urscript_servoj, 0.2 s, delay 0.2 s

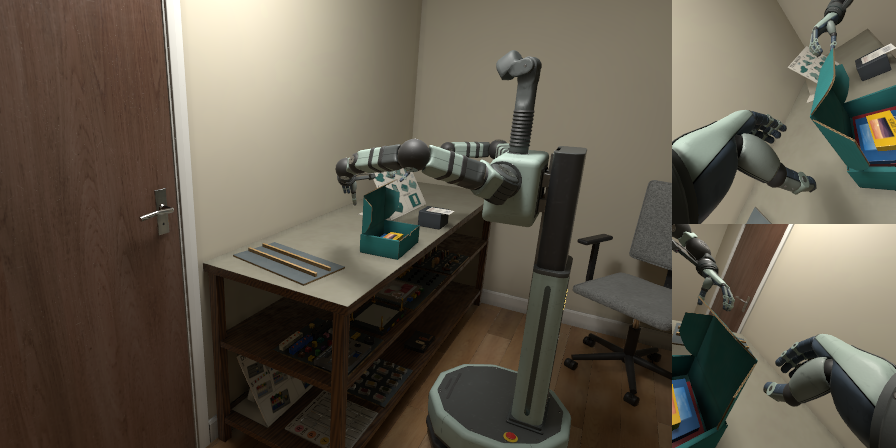R joints 102 69 78 105 17 -17 -68, 552 -180 1038, 16 59 -79, 76 44 49, 25, tips 12 21 104, 17 58 105, 4 58 105, -11 59 102. L joints 121 47 47 84 8 -38 -71, 586 171 1018, 0 -39 -92, -59 74 -31, 71, tips 13 3 105, 18 -81 105, 3 -81 105, -11 -81 102. Torso joints 702. Base. Camera -178 1650 1413, 47 -83 -29, -87 -50 2
servoj([1.7790, 1.2025, 1.3596, 1.8278, 0.3002, -0.2881, -1.1910]) # right
rq_move(176) # right
set_thumb([0.012, 0.021, 0.104]) # right
set_index([0.017, 0.058, 0.105]) # right
set_middle([0.004, 0.058, 0.105]) # right
set_ring([-0.011, 0.059, 0.102]) # right
servoj([2.1043, 0.8150, 0.8160, 1.4600, 0.1330, -0.6716, -1.2309]) # left
rq_move(29) # left
set_thumb([0.013, 0.003, 0.105]) # left
set_index([0.018, -0.081, 0.105]) # left
set_middle([0.003, -0.081, 0.105]) # left
set_ring([-0.011, -0.081, 0.102]) # left
set_torso([0.702])
set_base([0.000, 0.000, 0.0000])

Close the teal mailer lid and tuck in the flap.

servoj([1.8724, 0.9843, 1.2741, 1.5145, 0.4662, -0.5699, -1.4148]) # right
rq_move(149) # right
set_thumb([0.012, 0.015, 0.104]) # right
set_index([0.017, 0.063, 0.105]) # right
set_middle([0.004, 0.063, 0.105]) # right
set_ring([-0.011, 0.064, 0.102]) # right
servoj([2.1050, 0.8161, 0.8157, 1.4613, 0.1332, -0.6714, -1.2311]) # left
set_middle([0.003, -0.082, 0.105]) # left
set_ring([-0.011, -0.082, 0.102]) # left
set_base([0.000, 0.000, 0.0002])
